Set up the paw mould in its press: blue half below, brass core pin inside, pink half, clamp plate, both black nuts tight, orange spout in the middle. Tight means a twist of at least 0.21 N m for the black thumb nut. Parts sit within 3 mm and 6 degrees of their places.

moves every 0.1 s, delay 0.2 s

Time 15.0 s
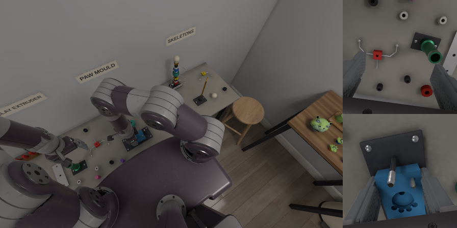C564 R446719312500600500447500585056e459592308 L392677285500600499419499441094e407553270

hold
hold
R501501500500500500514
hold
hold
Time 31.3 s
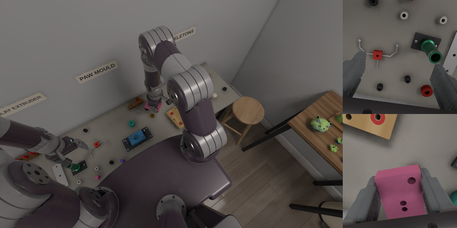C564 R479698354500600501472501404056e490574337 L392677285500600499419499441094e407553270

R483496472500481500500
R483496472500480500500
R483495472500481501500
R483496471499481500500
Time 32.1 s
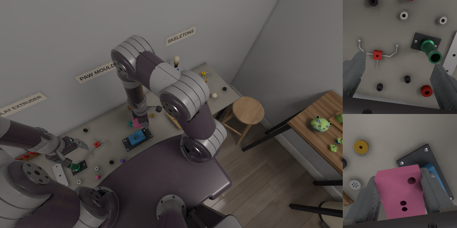C564 R464695330500600500529500404056e477570321 L392677285500600499419499441094e407553270

R485501476499484500500
R489507481499487501500
R493511489500492501500
R498511496500497500500
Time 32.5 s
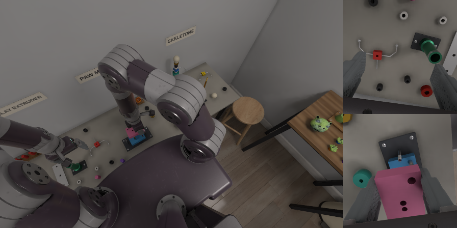C564 R458696320500600500552500414056e472571313 L392677285500600499419499441094e407553270

R500506499
hold
hold
hold
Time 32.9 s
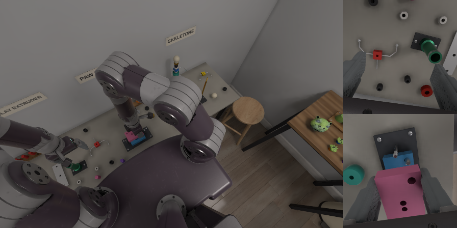C564 R457700319500600500554500416056e470574313 L392677285500600499419499441094e407553270

hold
R501504499
R501509499
R500514500
R500516500500500501500
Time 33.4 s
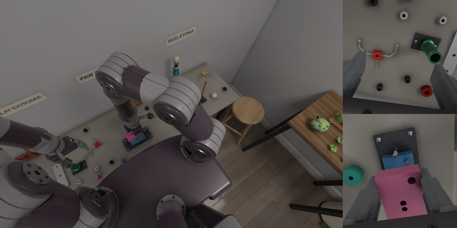C564 R457702319500600500554499416056e469576313 L392677285500600499419499441094e407553270

R501515499
R501512499
R501509499
R501507500
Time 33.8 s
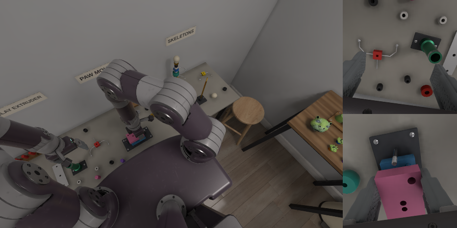C564 R457709318500600500554500416056e467582314 L392677285500600499419499441094e407553270

hold
R500501500
hold
hold
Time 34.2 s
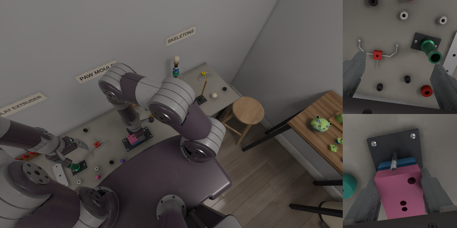C564 R457711319500600500554500416056e467585314 L392677285500600499419499441094e407553270

R501501499
R501504499
R500505500
R500504500
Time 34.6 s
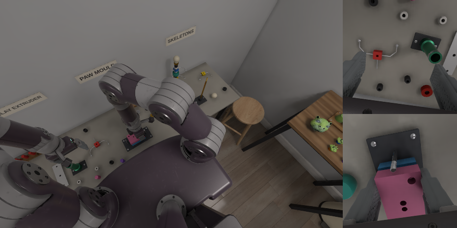C564 R457712319500600500554500416056e466586314 L392677285500600499419499441094e407553270

R501502499
R501501499
hold
hold
